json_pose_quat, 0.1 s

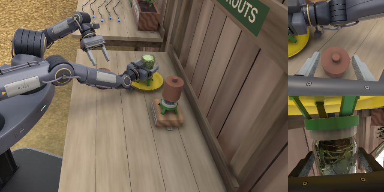R 529 487 105, 36 93 -2, -93 36 0, 90. L 309 371 133, 63 -42 -66, -55 -83 0, 67. Camera 694 -566 764, -12 76 -63, 96 25 12
{"right": {"position": [0.529, 0.487, 0.105], "rotation": [0.578, -0.404, 0.588, 0.395], "gripper": 0.090}, "left": {"position": [0.309, 0.371, 0.133], "rotation": [0.121, 0.873, -0.261, 0.394], "gripper": 0.067}}

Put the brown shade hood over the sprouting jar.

{"right": {"position": [0.517, 0.457, 0.118], "rotation": [0.579, -0.404, 0.588, 0.395], "gripper": 0.098}, "left": {"position": [0.317, 0.365, 0.122], "rotation": [0.120, 0.873, -0.262, 0.395], "gripper": 0.047}}
